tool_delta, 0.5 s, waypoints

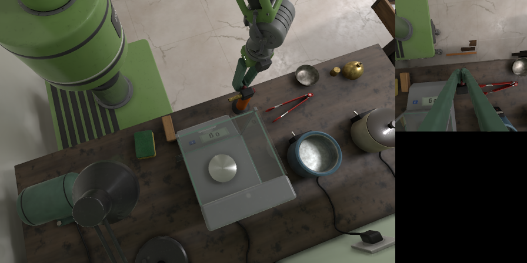R 138 738 391, -4 100 9, 92 0 39, 0. Camera 860, -1 96 29, 100 1 0

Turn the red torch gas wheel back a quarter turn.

R501501501488501499501
